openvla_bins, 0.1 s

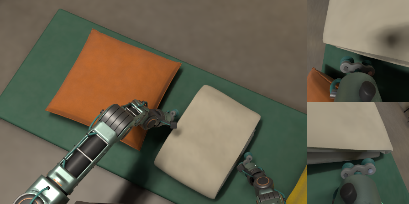R 352 223 1919, -23 -46 86, 41 -85 -34, 40. L 86 67 1986, 61 3 79, -43 85 30, 40. Camera 1930, 0 -39 -92

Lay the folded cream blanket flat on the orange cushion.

125 124 123 128 128 128 255 129 126 122 126 136 131 255
